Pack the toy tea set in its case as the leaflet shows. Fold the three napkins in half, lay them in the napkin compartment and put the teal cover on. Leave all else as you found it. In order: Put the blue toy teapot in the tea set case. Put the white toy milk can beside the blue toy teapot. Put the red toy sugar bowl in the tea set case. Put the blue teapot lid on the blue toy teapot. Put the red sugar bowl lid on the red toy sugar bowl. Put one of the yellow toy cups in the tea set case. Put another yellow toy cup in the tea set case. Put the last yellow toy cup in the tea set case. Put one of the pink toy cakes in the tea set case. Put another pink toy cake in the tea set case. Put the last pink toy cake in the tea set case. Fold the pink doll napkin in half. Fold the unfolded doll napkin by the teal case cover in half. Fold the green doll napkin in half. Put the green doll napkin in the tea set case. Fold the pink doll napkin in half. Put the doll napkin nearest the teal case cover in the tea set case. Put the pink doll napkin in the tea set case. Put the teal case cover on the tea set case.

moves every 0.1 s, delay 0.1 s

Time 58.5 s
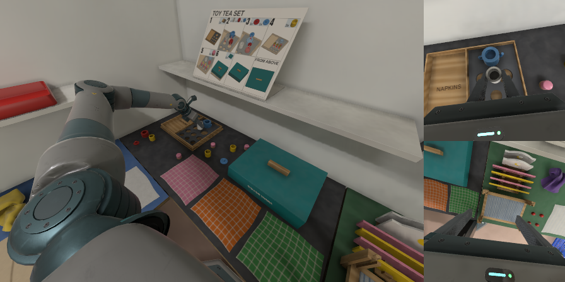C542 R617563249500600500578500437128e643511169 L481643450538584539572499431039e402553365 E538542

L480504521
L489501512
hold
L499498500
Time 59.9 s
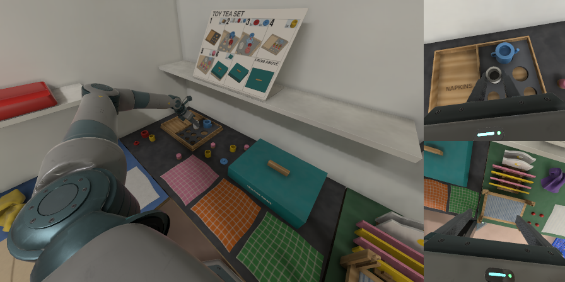C542 R617564248500600500578500437128e643511169 L474647457538584539572500430039e405556366 E538542

L499506498
L500504499
L500501499
hold
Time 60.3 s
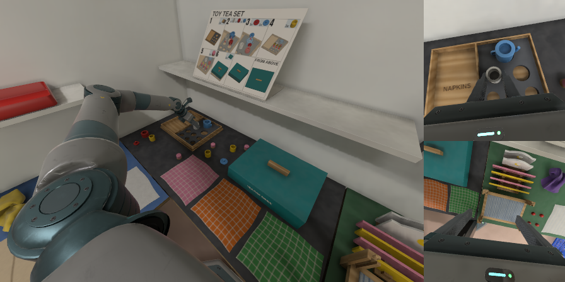C542 R617564248500600500578500437128e643511169 L474649457538584539572500430039e405557366 E538542

hold
L500499498500500500510
hold
hold
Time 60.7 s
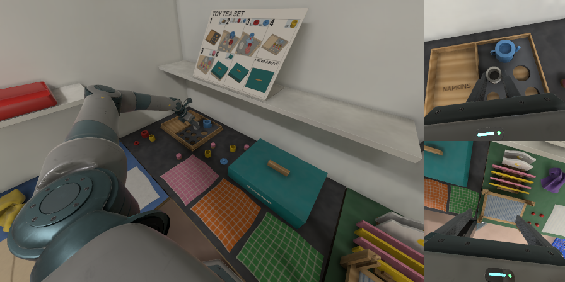C542 R617564248500600500578500437128e643511169 L474650457538584539572500430050e406557366 E538542

L499498499
hold
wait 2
L499493497
L497487495
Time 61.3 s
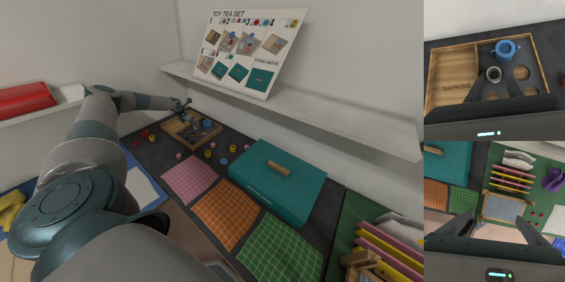C542 R617564248500600500578500437128e643511169 L474650457538584539572500430049e405557366 E538542

L494478492
L491473490500499500500
L483476489500494500500
L476483489499489501503
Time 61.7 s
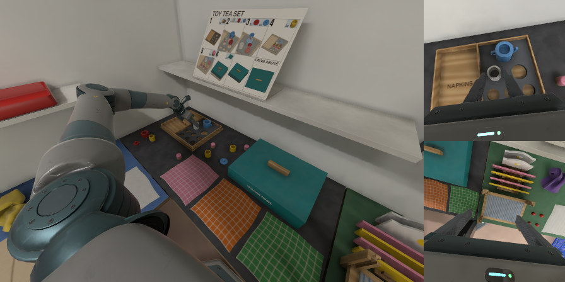C542 R617564248500600500578500437128e643511169 L472644455538584539572500431049e401555364 E538542

L468490489498484501500
L464495488497481501500
L461497488498480501500
L461497488499479501503
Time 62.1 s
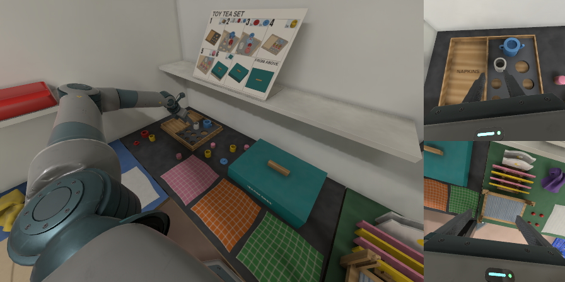C542 R617564249500600500578500437128e643511169 L462639451530585543583499444052e392553358 E538542

L460498488499479501500
L460498488499479501500
L460498488500479501500
L461497488501478501504
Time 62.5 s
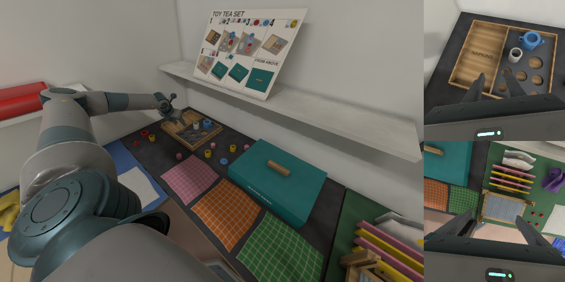C542 R617564249500600500578500437128e643511169 L447639448517586548595500468055e385554352 E538542

L461497488502478500500
L460497489502479500500
L457499489501479500500
L454500490499479500504
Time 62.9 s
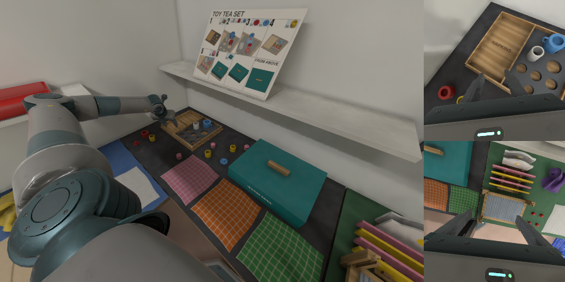C542 R617564249500600500578500437128e643511169 L433638444503585552600500494059e378555346 E538542

L452501491498479500500
L451502492498479499500
L450502491498479500500
L449502491499479500504
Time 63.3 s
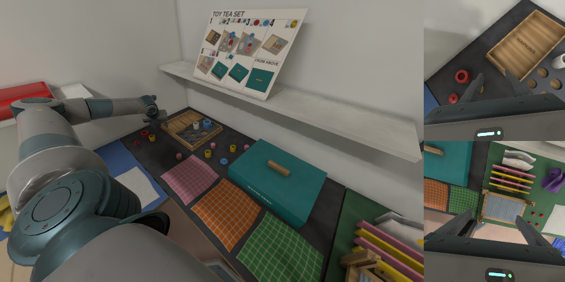C542 R617564249500600500578500437128e643511169 L416639441490586550598499520063e374556342 E538542

L450501491499479500500
L451501492500479501500e495505493
L459501493500482501500
L469501494500487501500
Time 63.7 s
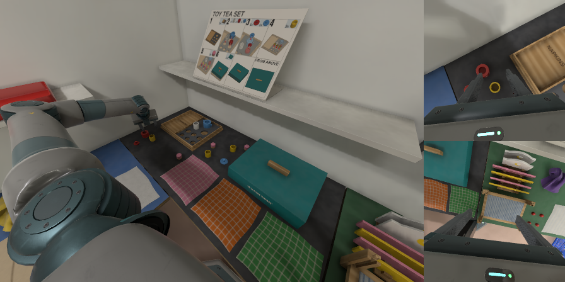C541 R617564249500600500578500437128e643511169 L398640439478587544589499546067e371557338 E538542

L482499496500492501500
hold
hold
hold
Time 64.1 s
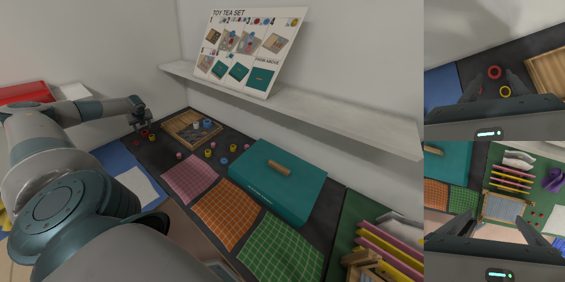C542 R617563249500600500578500437128e643511169 L389640438472587541583500556067e371557337 E538542

L499503500
L498507502501500500496
L497513503
L497518505
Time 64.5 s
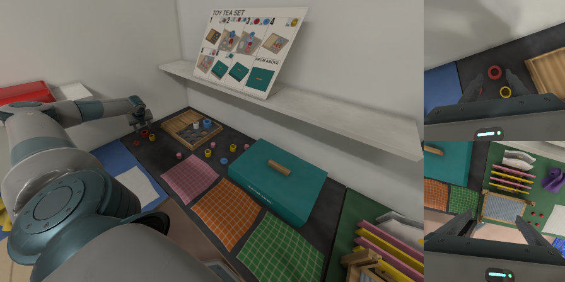C541 R617563249500600500578500437128e643511169 L389641438471586541583500557063e371557338 E538542

L496521505
L496520506500501500496
L496517504
L497512503
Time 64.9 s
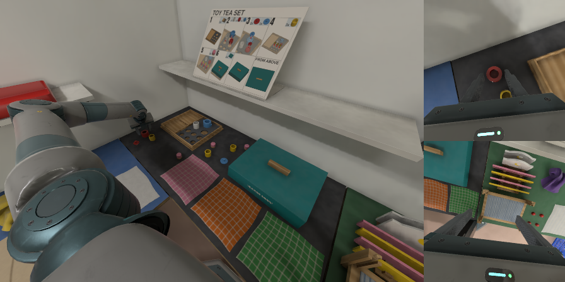C542 R617563249500600500578500437128e643511169 L387649440471586542583500556059e374557341 E538542

L498506501
hold
L500499499
hold
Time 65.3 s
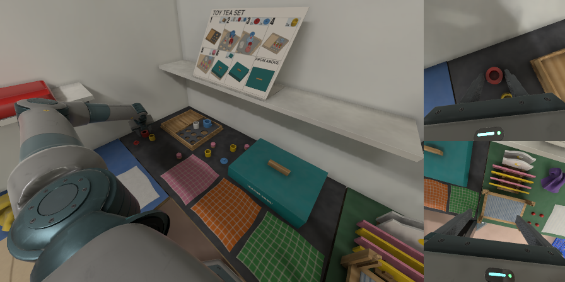C542 R617563249500600500578500437128e643511169 L387652442472586542583500556059e375557343 E538542

hold
L500499499500500500492
hold
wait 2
L500498499500500500495
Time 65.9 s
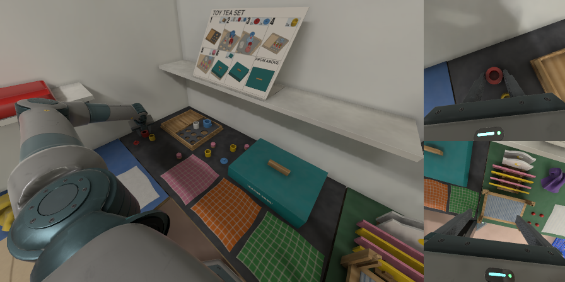C542 R617563249500600500578500437128e643511169 L387652442472586542583500556051e375557343 E538542

hold
L500498499500500500495
hold
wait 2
L501492499
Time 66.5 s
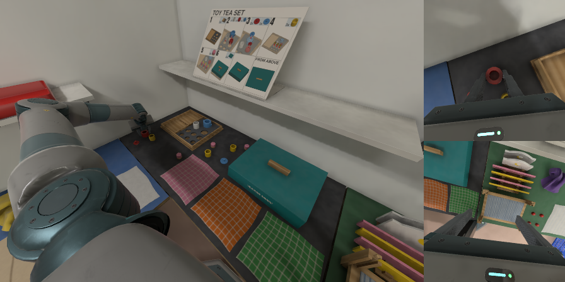C542 R617563249500600500578500437128e643511169 L387652442472587541583500556047e375557343 E538542

L501484499
L500474499
L503468498
L518473496500504500500
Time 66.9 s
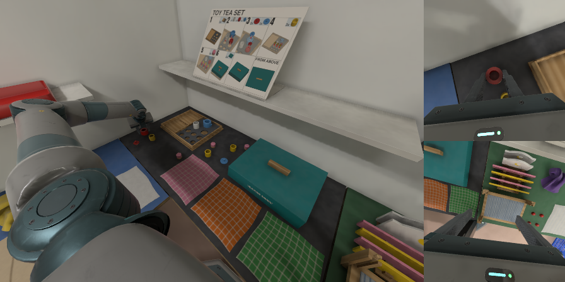C542 R617563249500600500578500437128e643511169 L387647442472586542583500556047e374557341 E538542

L535483494500508500500
L547491492500512500500
L552494491500513499500
L553494491500514499500
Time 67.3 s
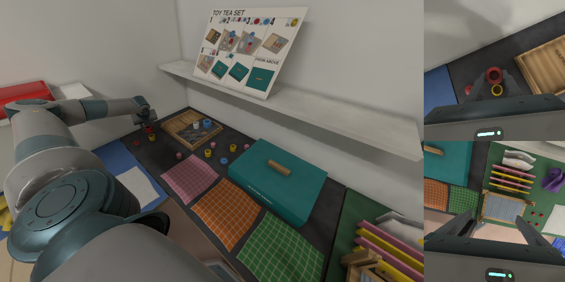C542 R617563249500600500578500437128e643511169 L399641440476586544588500547047e373557340 E538542

L552495491499514499500
L550497491498517499500
L548498492498519499500
L547499493498520499500
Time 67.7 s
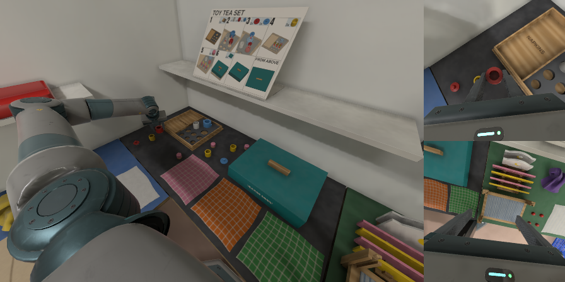C542 R617563249500600500578500437128e643511169 L418640437486587547596500529047e374556342 E538542

L546499493498520499500
L546499492498521500500
L546499492499521500500
L546499492500521499500
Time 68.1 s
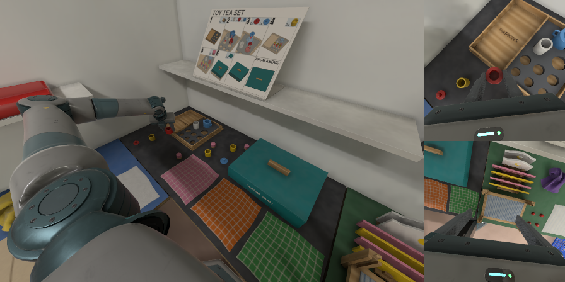C542 R617563249500600500578500437128e643511169 L436640434499588547600500501047e378556346 E538542

L546499493500521499500
L546499493500521499500
L546498492501520499500e512497513
L546499492502520499500e512496513
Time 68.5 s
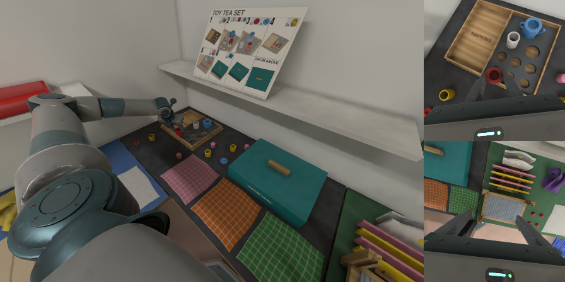C542 R617563249500600500578500437128e643511169 L451640432510588546598500478047e380556348 E538542

L546499493503520499500e513497513
L544500499502519499500e516498516
L543501505502518499500e521497520
L540504514501515499500
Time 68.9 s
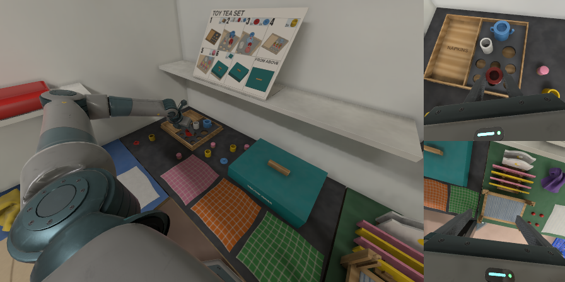C541 R617563249500600500578500437128e643511169 L467641430522587544589500455047e385555353 E538542

L538506521500513499500
L537507525500512500500
L536506525501512500500
L530505521501510500500
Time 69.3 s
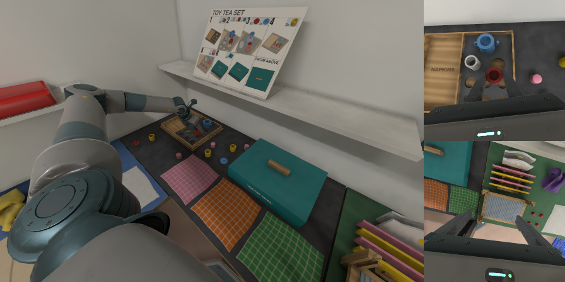C542 R617563249500600500578500437128e642511169 L481643437530587539580499440047e396554361 E538542

L523503515501507499500
L513501508
hold
L501498500
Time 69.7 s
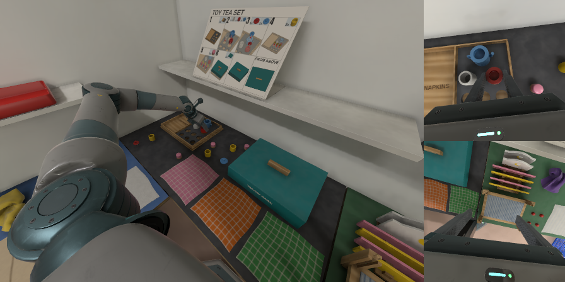C542 R617563248500600500578500437128e642511169 L489645443534587537575499434047e405555366 E538542

hold
hold
L500499499500501500500
L499500499500501501500
L499502499
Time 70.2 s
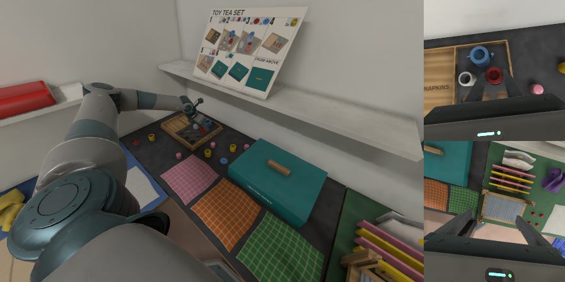C542 R617563248500600500578500437128e642511169 L489645443534586537575499433047e406555366 E538542

L499503498
L499504498
L500505498
L500507499
